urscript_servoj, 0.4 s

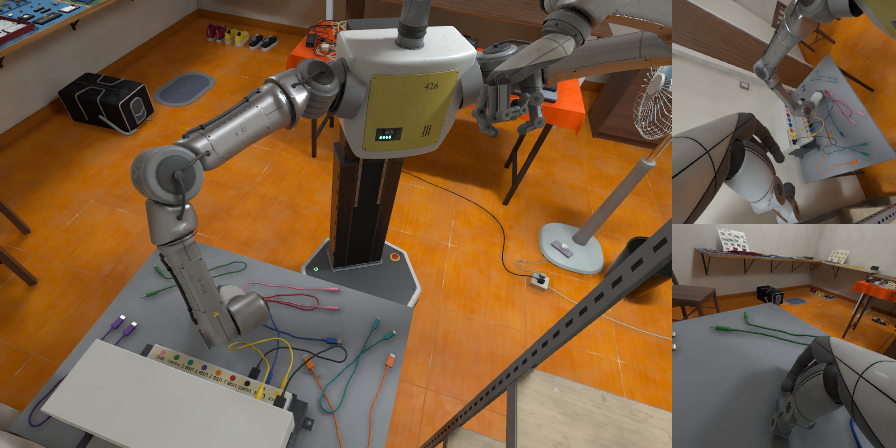R joints 71 70 -123 86 -84 74 36, 374 -546 1, 3 -44 -90, -100 0 -3, 0, tips 18 39 120, 19 64 121, 7 47 76, -11 44 68. L joints 107 67 -50 135 108 -65 -4, 442 30 567, 51 1 -86, 13 99 8, 17, tips 16 -27 122, 17 -74 123, 7 -47 80, -11 -44 71. Torso joints 771. Base. Camera 879 -369 923, -63 17 -76, 21 98 4
servoj([1.2367, 1.2187, -2.1509, 1.4926, -1.4659, 1.2978, 0.6219]) # right
rq_move(254) # right
set_thumb([0.018, 0.039, 0.120]) # right
set_index([0.019, 0.064, 0.121]) # right
set_middle([0.007, 0.047, 0.076]) # right
set_ring([-0.011, 0.044, 0.068]) # right
servoj([1.8760, 1.1613, -0.8764, 2.3516, 1.8852, -1.1426, -0.0694]) # left
rq_move(214) # left
set_thumb([0.016, -0.027, 0.122]) # left
set_index([0.017, -0.074, 0.123]) # left
set_middle([0.007, -0.047, 0.080]) # left
set_ring([-0.011, -0.044, 0.071]) # left
set_torso([0.771])
set_base([0.000, 0.000, 0.0000])

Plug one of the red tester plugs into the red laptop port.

servoj([1.2394, 1.2183, -2.1514, 1.4969, -1.4720, 1.2980, 0.6205]) # right
rq_move(219) # right
set_thumb([0.016, 0.030, 0.122]) # right
set_index([0.018, 0.073, 0.124]) # right
set_middle([0.007, 0.047, 0.081]) # right
set_ring([-0.011, 0.044, 0.071]) # right
rq_move(213) # left
set_thumb([0.015, -0.027, 0.122]) # left
set_base([0.000, 0.000, -0.0002])
